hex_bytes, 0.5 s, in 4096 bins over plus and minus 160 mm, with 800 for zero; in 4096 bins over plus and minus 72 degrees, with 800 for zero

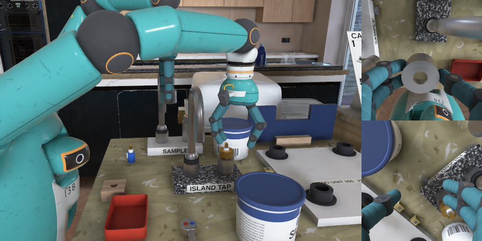R 130 241 626, 0 100 0, -84 0 55, 56, tips 0 -37 145, 12 36 146, -12 37 146. L -35 152 740, 1 100 -1, 9 -1 -100, 38, tips 0 27 145, 12 -27 146, -12 -28 146. Base. Camera 1395, 0 30 96, 100 0 0

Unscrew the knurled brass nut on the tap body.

477AA48E780080B8F18E78008008008008008008008008006737B7DF7800800800D0F800800800800800800800800800800800800
